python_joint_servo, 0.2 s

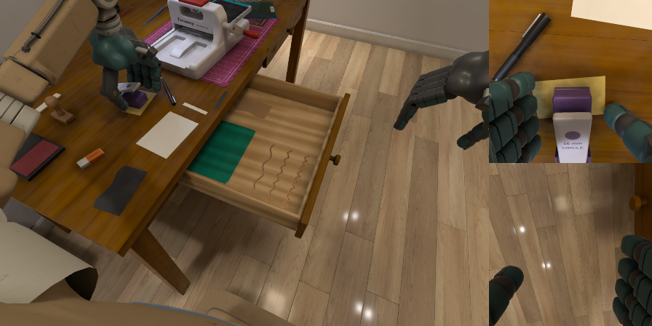R joints 62 16 62 25 -115 -66, 684 -195 836, 1 10 -99, 16 98 10, 114, tips 0 -71 181, 43 68 184, 14 68 184, -14 68 184, -43 68 184. L joints 31 57 77 51 -108 1, 528 574 793, 0 5 -100, -100 -7 0, 79, tips 0 54 180, 43 -51 183, 14 -51 183, -14 -51 183, -43 -51 183. Torso joints 384. Camera 111 34 1272, 53 24 -81, 41 -91 0
right.servo_j([1.080, 0.281, 1.073, 0.439, -2.011, -1.160])
right.gripper.move(0.114)
right.move_thumb(0.000, -0.071, 0.181)
right.move_index(0.043, 0.068, 0.184)
right.move_middle(0.014, 0.068, 0.184)
right.move_ring(-0.014, 0.068, 0.184)
right.move_little(-0.043, 0.068, 0.184)
left.servo_j([0.543, 0.994, 1.341, 0.893, -1.885, 0.021])
left.gripper.move(0.079)
left.move_thumb(0.000, 0.054, 0.180)
left.move_index(0.043, -0.051, 0.183)
left.move_middle(0.014, -0.051, 0.183)
left.move_ring(-0.014, -0.051, 0.183)
left.move_little(-0.043, -0.051, 0.183)
torso.move(0.384)

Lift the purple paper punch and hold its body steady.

right.gripper.move(0.115)
right.move_thumb(0.000, -0.072, 0.181)
right.move_index(0.043, 0.069, 0.184)
right.move_middle(0.014, 0.069, 0.184)
right.move_ring(-0.014, 0.069, 0.184)
right.move_little(-0.043, 0.069, 0.184)
left.servo_j([0.538, 0.990, 1.340, 0.890, -1.878, 0.020])
left.gripper.move(0.061)
left.move_thumb(0.000, 0.046, 0.180)
left.move_index(0.043, -0.044, 0.183)
left.move_middle(0.014, -0.044, 0.183)
left.move_ring(-0.014, -0.044, 0.183)
left.move_little(-0.043, -0.044, 0.183)
